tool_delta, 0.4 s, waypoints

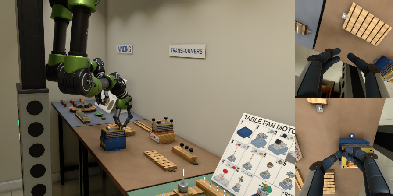R -120 392 1437, -5 100 -3, -83 -5 -55, 7, tips 0 -13 146, 12 11 146, -12 12 146. L -276 339 1752, -4 100 -3, 73 1 -69, 17, tips 0 17 146, 12 -16 147, -12 -16 147. Base. Camera 1340, 0 17 98, 100 -2 0

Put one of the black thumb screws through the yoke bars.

R503500501500495609493t500511496i500491497m500491497 L500500500500500500501t500500500i500500500m500500500 B500500500
